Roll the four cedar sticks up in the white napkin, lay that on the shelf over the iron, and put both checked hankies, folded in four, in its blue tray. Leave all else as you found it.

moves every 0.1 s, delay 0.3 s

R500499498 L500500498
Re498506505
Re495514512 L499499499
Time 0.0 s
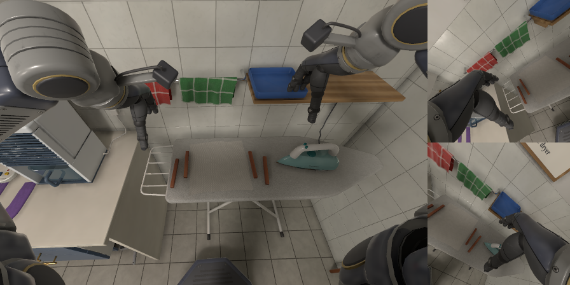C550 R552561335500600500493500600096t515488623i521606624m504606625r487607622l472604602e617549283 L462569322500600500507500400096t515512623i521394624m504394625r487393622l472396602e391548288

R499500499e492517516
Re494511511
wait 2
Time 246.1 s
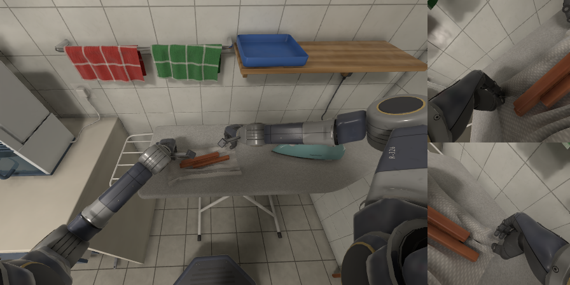C550 R517644370496599510466489593017t515531624i521562625m504562625r487563622l472565609e591556311 L457647356498599515511515402000t515460625i521447626m504448626r487448622l472446609e409617264

R500497498 Lt503473488i498516493m501508495
R500498499 Lt504468485i498518492m501509495
hold
hold
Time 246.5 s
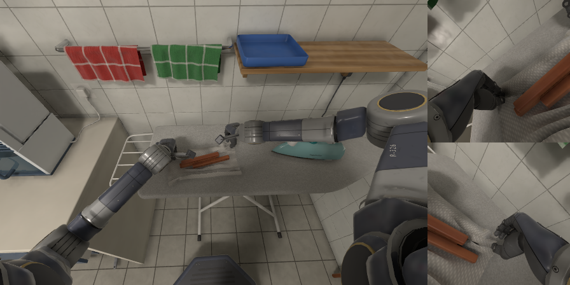C550 R518642370497600508471491595017t515531624i521562625m504562625r487563622l472565609e590554312 L457647356498599515511515402000t515460625i521448626m504450626r487453622l472451609e409617264

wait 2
L499496501499500500500
L499492502498499500500
L500489503
L500488503498499499500
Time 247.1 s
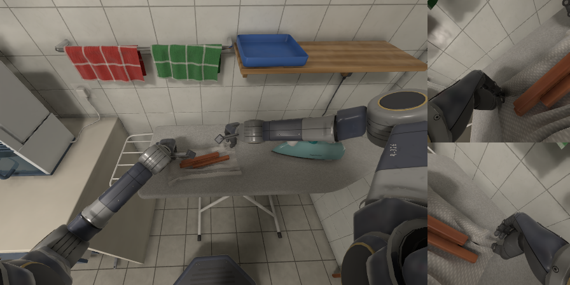C550 R518641370497600508471491595017t515531624i521562625m504562625r487563622l472565609e589554312 L457647356498599515511515402000t515459625i521448626m504450626r487453622l472451609e409617264

L500488503498498499500
L499488503498498500500
L499489503498499500500
L500490502498499500500
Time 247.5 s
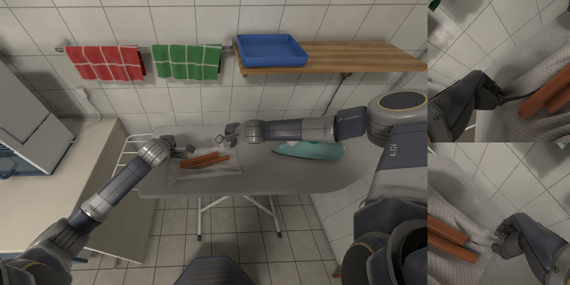C550 R518641370497600508471491595017t515531624i521562625m504562625r487563622l472565609e589554312 L457643357499599512512512401000t515459625i521448626m504450626r487453622l472451609e408615268

L500494500
hold
hold
hold
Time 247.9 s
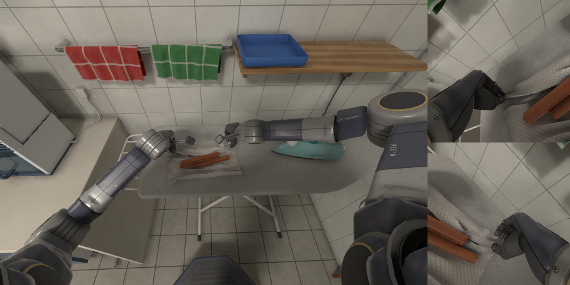C550 R518641370497600508471491595017t515531624i521562625m504562625r487563622l472565609e590554312 L457639359498600509514509401000t515459625i521448626m504450626r487453622l472451609e408612273

hold
L500500499
L499500499
hold
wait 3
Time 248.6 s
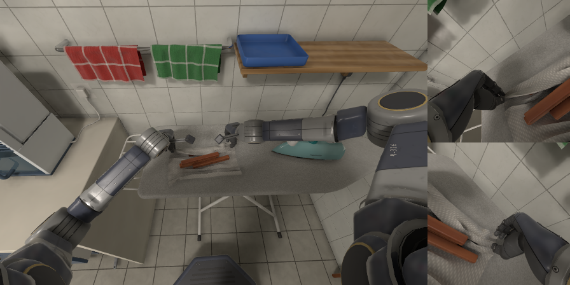C550 R518641370497600508471491595017t515531624i521562625m504562625r487563622l472565609e589554312 L456638359498600508515509401000t515459625i521448626m504450626r487453622l472451609e408612273

L499494502
L497489505499499500500
L496488507
L497489507499499499500
L496490507e498490511
L497491507499499500500
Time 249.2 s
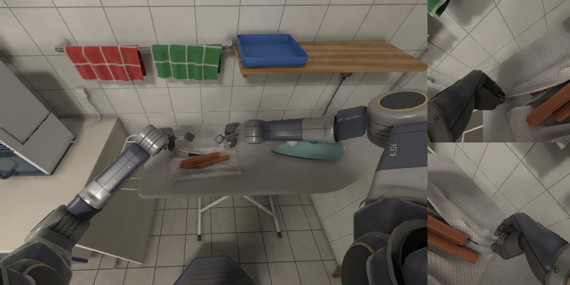C550 R518641370497600508471491595017t515531624i521562625m504562625r487563622l472565609e590554312 L456636360498600508515508402000t515459625i521448626m504450626r487453622l472451609e408610275

L497493507499499500500
L497495508499499500500
L497498508499498500500
L498499508
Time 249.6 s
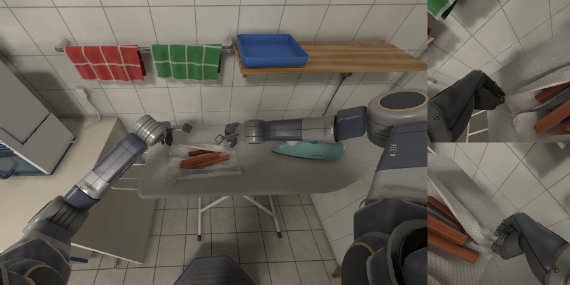C550 R518641370497600508471491595017t515531624i521562625m504562625r487563622l472565609e590554312 L454632363499600506517506402000t515459625i521448626m504450626r487453622l472451609e407606279

L498499508499499499500
L497499508498499499500
L497499509
L498499509499499500500
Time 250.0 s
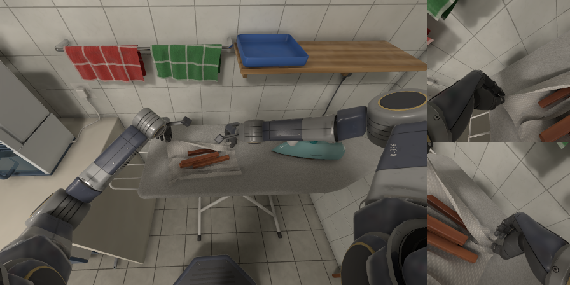C550 R518641370497600508471491595017t515531624i521562625m504562625r487563622l472565609e590554312 L453631367499600504519504402000t515459625i521448626m504450626r487453622l472451609e408604282

L498500509498498500500
L498499508
L498499505
hold
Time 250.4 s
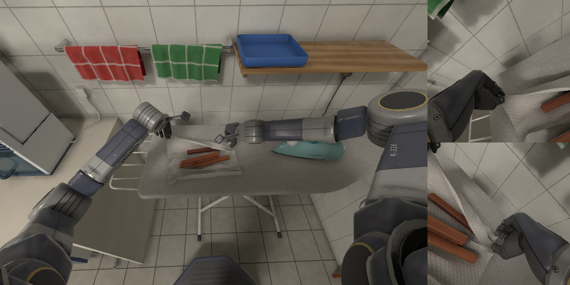C550 R518641370497600508471491595017t515531624i521562625m504562625r487563622l472565609e590554312 L452631372500600502520502402000t515459625i521448626m504450626r487453622l472451609e409602285

L500499499
hold
hold
R497496499500501500500t500495500i500506500m500506500r500505500l500505500 L501498499500501500500
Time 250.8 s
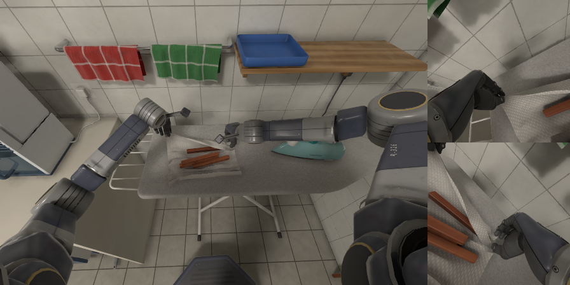C550 R518641370497600508471491595017t515531624i521562625m504562625r487563622l472565609e590554311 L451631374500600500521500402000t515459625i521448626m504450626r487453622l472451609e410601287

R494493498499502500500t500489500i500512500m500512500r501510500l500511500 L501496499
R492491498r500511500 L501494500500502500500
R491491499499502499500t500493500 L502494500500503500500
R490492499498502499500l500502500 L502494500500503500500
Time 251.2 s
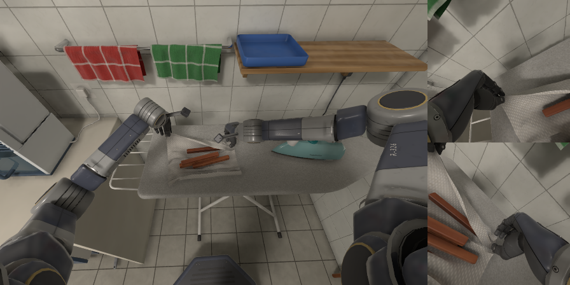C550 R517640370497600508472492596022t515528624i521565625m504566625r487566622l472568609e589554312 L451630374500600500521500402000t515459625i521448626m504450626r487453622l472451609e410601287

R489494499498502499500 L502493500500503500500
R488496499498502500500 L503493500500503500500
R487496498498502500500 L503493500500503500500e498493504
R487497498498502499500 L502493500500503500500
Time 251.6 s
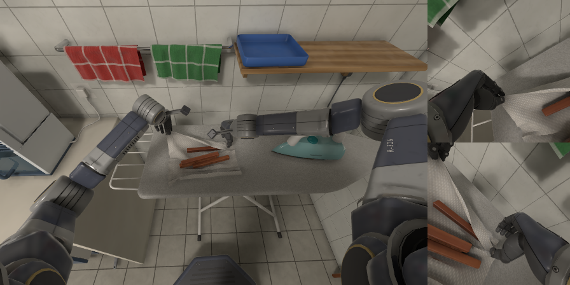C550 R513637370499600506475494597040t515520624i521574625m504574625r487575622l472576609e586551313 L452628375500600500517500401000t515459625i521448626m504450626r487453622l472451609e410599288

R487497498499502499500 L502493500500503500500
R487498498499502500500 L503494499
R488498497499502500500 L502494499500502500500
R489499498499502500500 L502494500500503500500
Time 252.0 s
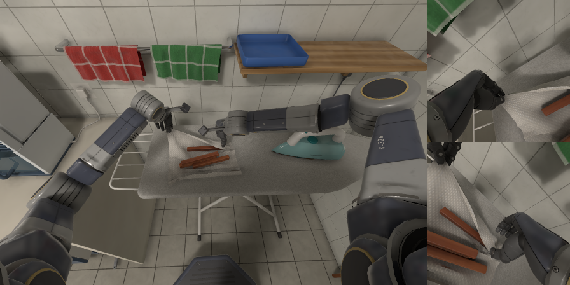C550 R507636369500600502478498598040t515519624i521574625m504574625r487575622l472577609e580550316 L453625375500600500512500401000t515459625i521448626m504450626r487453622l472451609e409597290

R490499499499502500500 L502495500
hold
hold
L500499499
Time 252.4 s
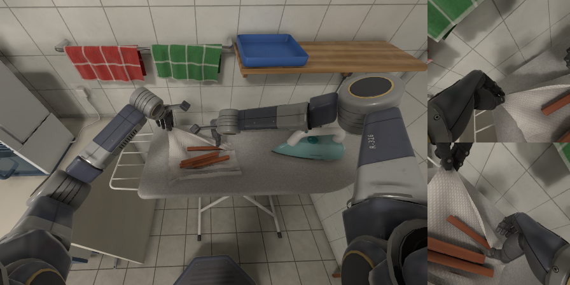C550 R502635369500600501481499598040t515519624i521574625m504574625r487575622l472577609e575550318 L455623376500600500508500400000t515459625i521448626m504450626r487453622l472451609e409596291

hold
R500499499
hold
R499499499 L500499499500501500500
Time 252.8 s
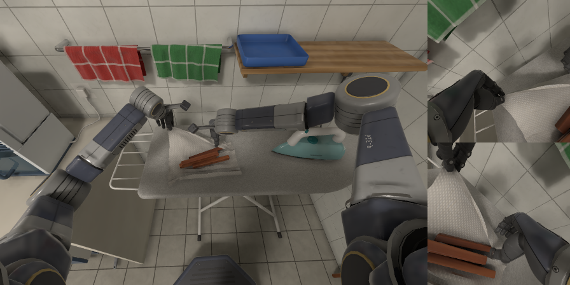C550 R501635369500600500482500598040t515519624i521574625m504574625r487575622l472577609e574551318 L455623376500600500508500400000t515459625i521448626m504450626r487453622l472451609e409596291

hold
hold
hold
hold
R499503499499500500500
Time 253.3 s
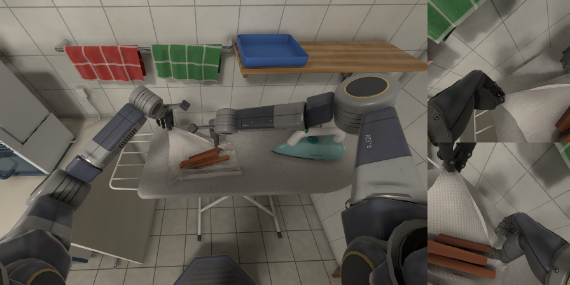C550 R501635369500600500482500598040t515519624i521574625m504574625r487575622l472577609e573551318 L455623376500600500507500400000t515459625i521448626m504450626r487453622l472451609e409596291

R498506500499501500500
R498508500499501500500
R498509500498501499500
R497509500498501499500
R497509500498502500500
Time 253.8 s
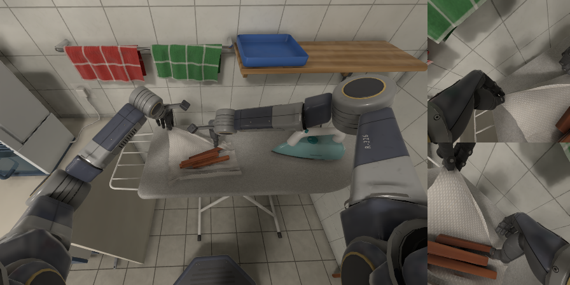C550 R500637369500600499482501598040t515519624i521574625m504574625r487575622l472577609e573552319 L455623376500600500507500400000t515459625i521448626m504450626r487453622l472451609e409596291

R498508500
R499507500499501500500
hold
hold
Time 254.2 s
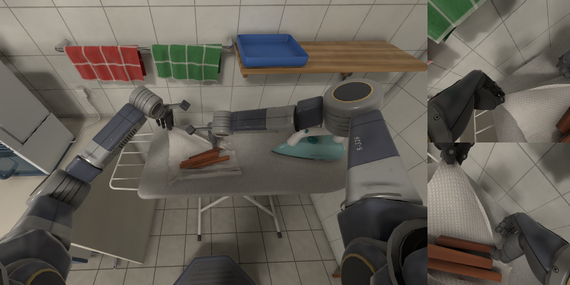C550 R499641369501600496485504599040t515519624i521574625m504574625r487575622l472577609e570554319 L455623376500600500507500400000t515459625i521448626m504450626r487453622l472451609e409596291

R500499499
hold
Rt500504500i500497500m500497500r500495500l500496500
Rt500505500i500496500m500496500r500494500
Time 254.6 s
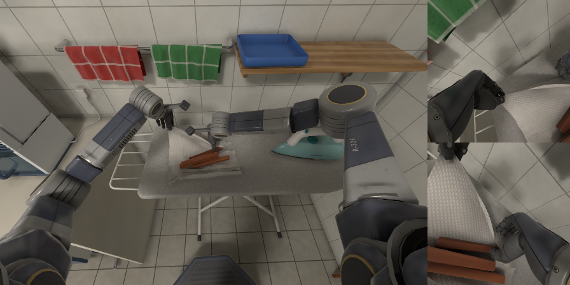C550 R498643370501600495485505599040t515519624i521574625m504574625r487575622l472577609e569556320 L455623376500600500507500400000t515459625i521448626m504450626r487453622l472451609e409596291

R501500498m500496500r500494500l500495500
Rt500504500i500497500m500496500r500494500l500495500
Rt500503500i500497500m500496500r500494500l500495500
Rt500503500i500497500m500496500r500494500l500495500
R500499499t500504500i500497500m500496500r500494500l500494500
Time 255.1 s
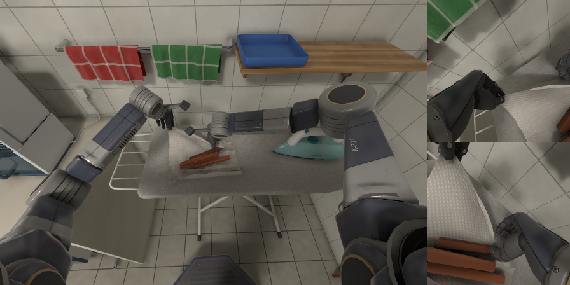C550 R498643370501600495485505599032t515523624i521571625m504571625r487570622l472572609e569556320 L455623376500600500507500400000t515459625i521448626m504450626r487453622l472451609e409596291

Rt500504500i500497500m500496500r500494500l501494500
Rt500504500i500497500m500496500r500494500l501494500
Rt500504500i500497500m500496500r500494499l500494500
Rt500504500i500497500m500496500r500494499l500494500
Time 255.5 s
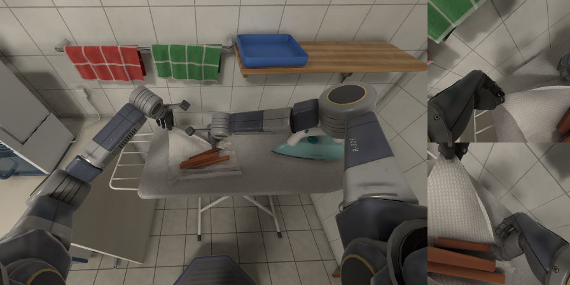C550 R499643369501600495485505599024t515527624i521567625m504566625r487562622l472566609e569556320 L455623376500600500507500400000t515459625i521448626m504450626r487453622l472451609e409596291

Rt500504500i500497500m500496500r500494500l500494500
Rt500504500i500496500m500496500r500495500l500494500
Rt500504500m500496500r500495500l500494500
Rt500504500i500496500m500496500r501496500l500495500
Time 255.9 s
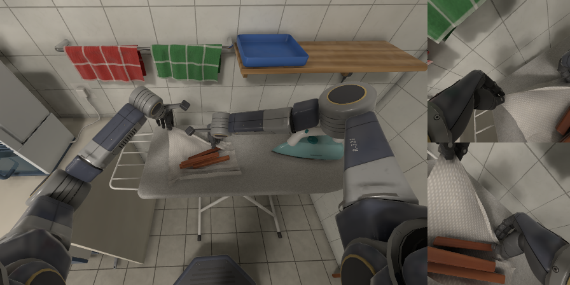C550 R498643370501600495485505599015t515532624i521563625m504561625r487554621l472558610e569556320 L455623376500600500507500400000t515459625i521448626m504450626r487453622l472451609e409596291

Rt500505500i500496500m500495500
Rt500505500i500496500m500495500
Rt500505500i500496500m500495500
Rt500505500i500496500m500495500
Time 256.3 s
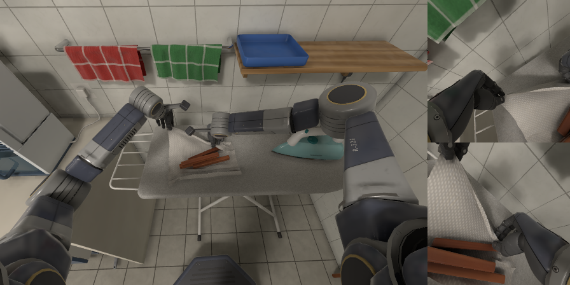C550 R498643370501600495485505599006t515537624i521559625m504556625r487548622l472551610e569556320 L455623376500600500507500400000t515459625i521448626m504450626r487453622l472451609e409596291

Rt500506500i500495500m500494500
Rt500507499i500495500m500495499
Rt500503499i500493499
Rt499504498
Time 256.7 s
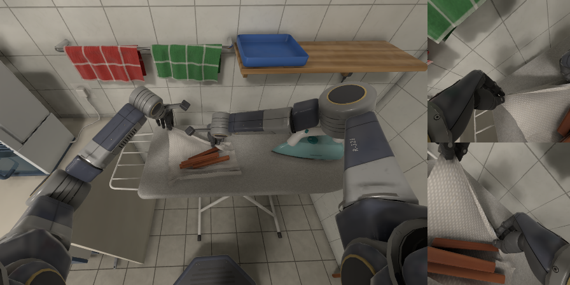C550 R498643370501600495485505599000t515540625i521555626m504551626r488547622l472549610e569556320 L455623376500600500507500400000t515459625i521448626m504450626r487453622l472451609e409596291

Rt500515495i499492497m501494497
Rt502527490i499488495m501492496
Rt503535484i498484492m501490494
Rt503533485
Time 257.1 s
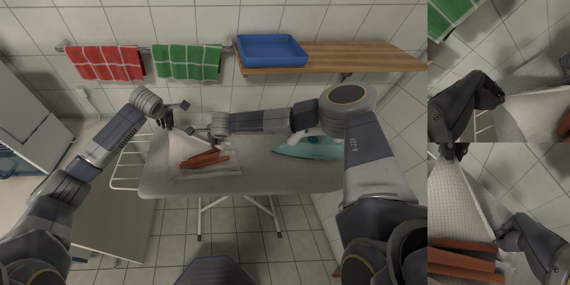C550 R498643370501600495485505599000t516539626i521552626m504549627r488547622l472549610e569556320 L455623376500600500507500400000t515459625i521448626m504450626r487453622l472451609e409596291

hold
R500500498i492484493
hold
R501500497
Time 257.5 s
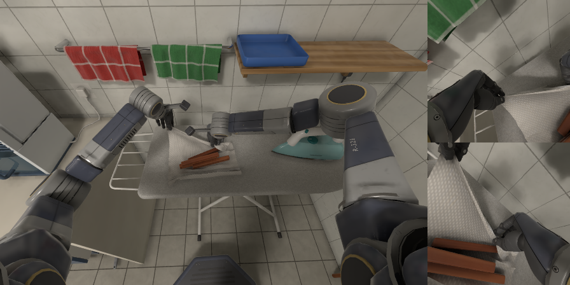C550 R498643370501600495485505599000t517545625i527553626m502547625r488547622l472549610e569556320 L455623376500600500507500400000t515459625i521448626m504450626r487453622l472451609e409596291

Ri498478491
hold
hold
Rm502493497
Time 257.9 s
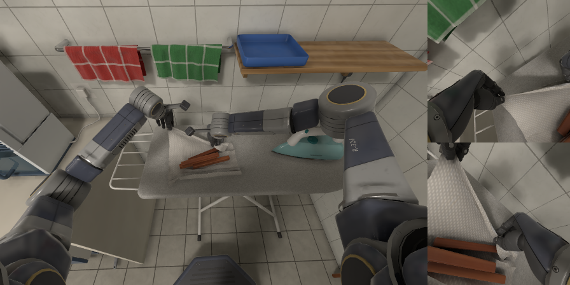C550 R498643369501600495485505599000t516546624i520558627m502547625r488547622l472549610e569556320 L455623376500600500507500400000t515459625i521448626m504450626r487453622l472451609e409596291

hold
hold
hold
hold
hold
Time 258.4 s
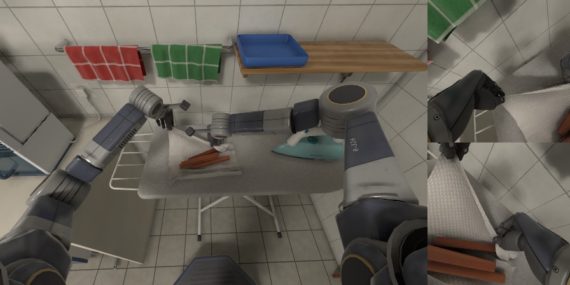C550 R499643369501600495485505599000t518547624i525557627m503544625r488547622l472549610e569556320 L455623376500600500507500400000t515459625i521448626m504450626r487453622l472451609e409596291

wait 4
R501500498
hold
hold
hold
R501495501500499500500 L500500499501501500500
R502490503501498500500 L499500499501502500500
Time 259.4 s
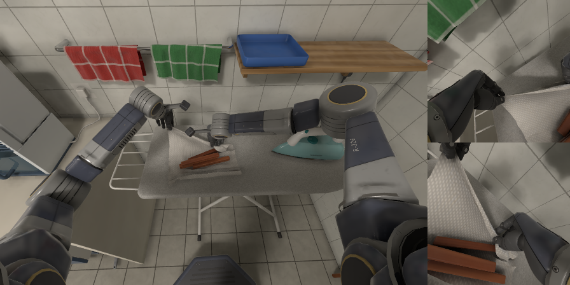C550 R499643369501600495485505599000t518547624i525557627m503544625r488547622l472549610e569556320 L455623376500600500507500400000t515459625i521448626m504450626r487453622l472451609e409596291

R503487504502497500500 L499500500500503500500
R503487504502496500500 L499501500500504500500
R503488506502496501500 L498502501500504500500
R502489508502497501500 L498503501500504500500
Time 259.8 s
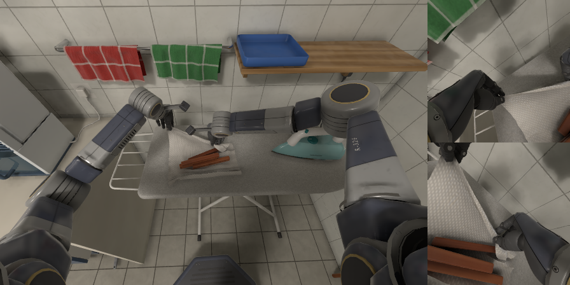C550 R499641370501600496484504599000t518547624i525557627m503544625r488547622l472549610e570554319 L454623376500600500506500400000t515459625i521448626m504450626r487453622l472451609e409596290

R501492509502496500500 L498503502500504500500
R501495509502496500500 L498504502500504500500
R500497510501497501500 L498505503500504500500
R500498511500497501500 L498506504500504500500
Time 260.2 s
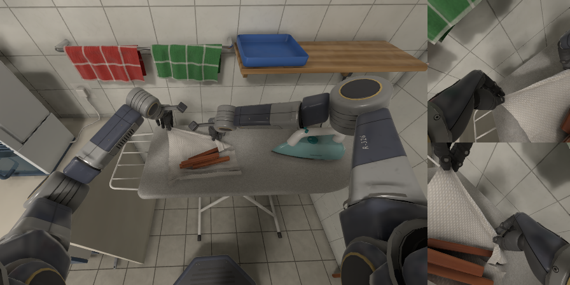C550 R500636373500600499479501598000t518547624i525557627m503544625r488547622l472549610e572552319 L454624377500600500500500400000t515459625i521448626m504450626r487453622l472451609e408596290

R499500511500497500500 L498507505500504500500
R499501512501497500500 L498508505501504500500
R499501512501497500500 L497509505501504500500
R500501512500497500500 L497509506500503500500
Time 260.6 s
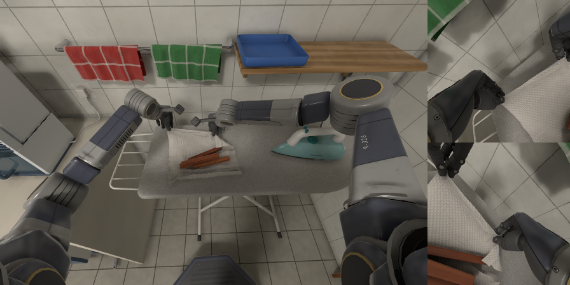C550 R500635378500600500473500596000t518547624i525557627m503544625r488547622l472549610e572552319 L452627378500600500494500400000t515459625i521448626m504450626r487453622l472451609e408597289

R499502512500497500500 L498509506500503500500
R499503512 L498509506500503500500
R500503511500498500500 L498508506500502500500
R500503509 L498506505501502500500
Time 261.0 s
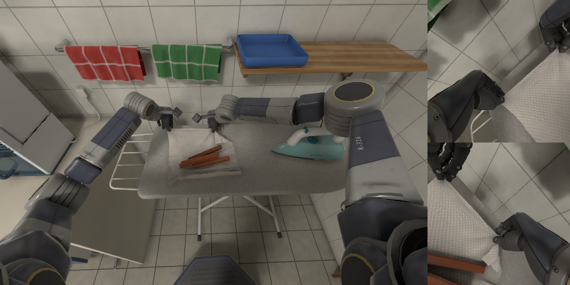C550 R499636384500600500468500595000t518547624i525557627m503544625r488547622l472549610e570554319 L451631381500600500488500401000t515459625i521448626m504450626r487453622l472451609e409597289

R500501505501499500500 L499504502
hold
L500499499500500500500
hold
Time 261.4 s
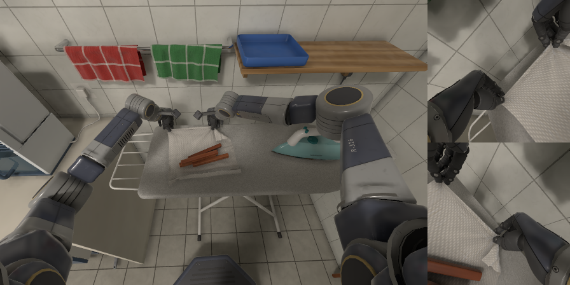C550 R499638389500600500465500594000t518547624i525557627m503544625r488547622l472549610e567558320 L450635384500600500484500401000t515459625i521448626m504450626r487453622l472451609e410597290

hold
hold
R500502501 L499503500
R500505504 L499507502
R500506504 L499508503
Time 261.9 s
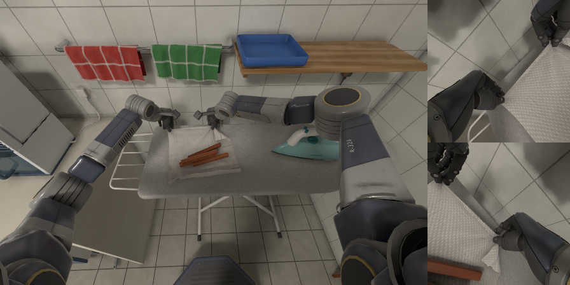C550 R499638390500600500465500594000t518547624i525557627m503544625r488547622l472549610e567558320 L450635385500600500484500401000t515459625i521448626m504450626r487453622l472451609e410597290

R500505503 L499507503
R500504502 L499506501e501497503
R500504501 L499506500
R500504500 L499506500
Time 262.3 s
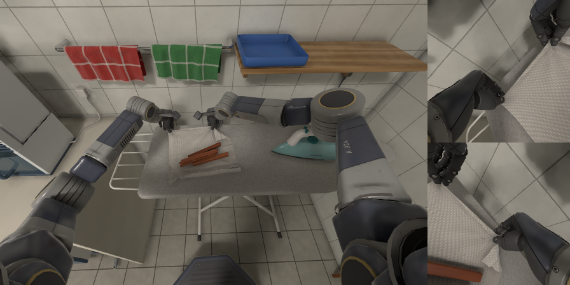C550 R498640391500600500465500594000t518547624i525557627m503544625r488547622l472549610e566560320 L450638386500600500484500401000t515459625i521448626m504450626r487453622l472451609e411598290

R500504499 L500506499
R501504499 L500505499
R501504498 L500505498
R501504497 L500505497
